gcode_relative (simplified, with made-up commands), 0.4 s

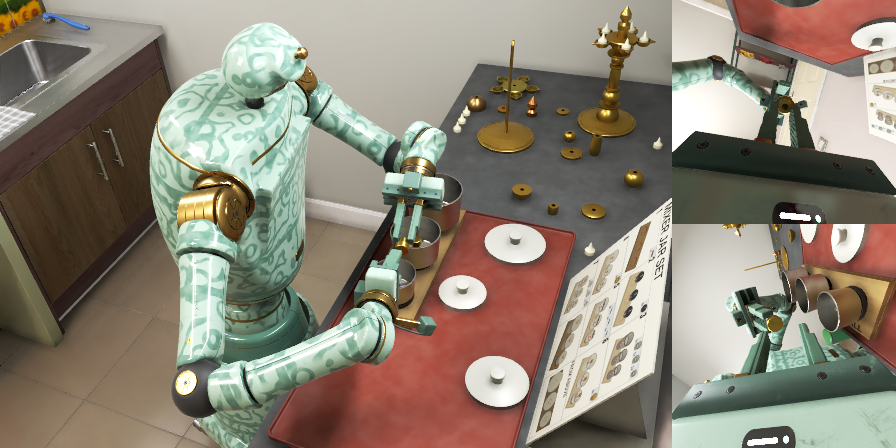R 436 -235 205, 2 98 -20, -1 -20 -98, 41. L 440 -165 220, -3 -93 -36, 100 -2 -3, 17. Base. Camera 638 -1120 1061, -25 73 -63, 96 25 -9

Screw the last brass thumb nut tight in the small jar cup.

T1 G91 G1 X1.0 Y8.2 Z3.0 A10.3 B-0.4 C-0.1 S40.7
T2 G91 G1 X0.2 Y-0.8 Z-0.4 A-1.2 B-0.6 C-0.3 S0.0
